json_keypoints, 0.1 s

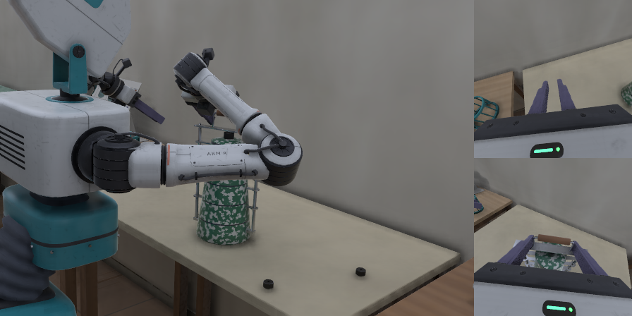R 481 -71 320, 76 30 -58, 37 -93 0, 100. L 528 326 257, 81 -14 -57, -18 -98 -1, 24. Base. Camera -464 -1113 588, 66 70 -25, 74 -67 6
{"right": {"points": [390.3, -108.0, 389.1, 459.1, -15.8, 320.0, 503.7, -127.1, 320.0]}, "left": {"points": [430.9, 343.2, 325.2, 524.0, 304.4, 256.4, 531.8, 347.6, 256.7]}, "base": [0.0, 0.0, 0.000]}

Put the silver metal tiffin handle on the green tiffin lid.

{"right": {"points": [389.9, -108.0, 385.8, 460.5, -20.4, 316.7, 501.4, -122.7, 316.7]}, "left": {"points": [430.8, 343.2, 325.3, 523.9, 304.5, 256.5, 531.7, 347.6, 256.8]}}
